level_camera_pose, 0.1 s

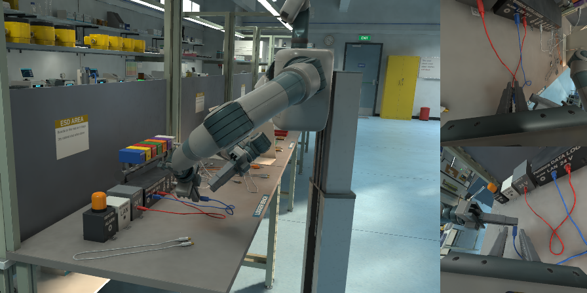R -12 454 1433, -70 58 -40, 20 71 68, 32. L -74 495 1410, 18 71 68, 18 -71 68, 7. Base. Camera 1405, 1 21 98, 100 -4 0
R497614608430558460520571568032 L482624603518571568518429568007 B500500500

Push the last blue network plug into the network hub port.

R495619604430558459519571568032 L482624603518571568518429568000
